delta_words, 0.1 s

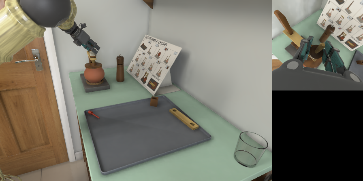R -254 272 1073, 45 71 55, 77 0 -63, 38. Base. Camera 521, 1 46 89, 100 -3 0

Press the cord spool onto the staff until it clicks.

R down 10 close 38 B500500500
